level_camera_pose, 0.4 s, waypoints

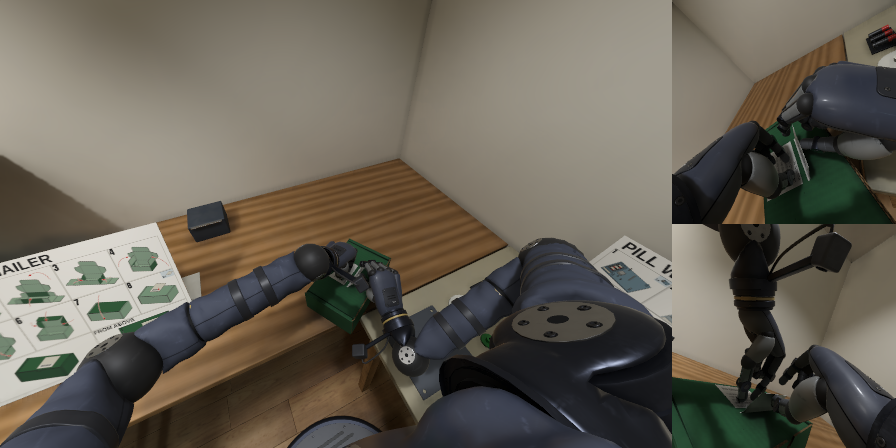R 71 542 366, -32 50 80, -3 -85 52, 8, tips 15 30 124, 16 63 126, 7 43 74, -10 40 66, -21 39 60. L 28 570 380, 5 99 9, -51 11 -85, 3, tips 14 -34 124, 16 -60 125, 7 -44 74, -10 -40 66, -22 -39 60. Base. Head -28 45. Camera 665, 0 71 71, 100 0 0
R518635342468550580497415552008t500500500i500500500m500500500r500500500l500500500 L507642345505599509449511415003t500500500i500500500m500500500r500500500l500500500 B500500500 E500500

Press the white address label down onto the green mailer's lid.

R519635341468550580498415552007t500501500i500501501 L507644345505599509449510415005t503502501i500499500m499500500l501500500
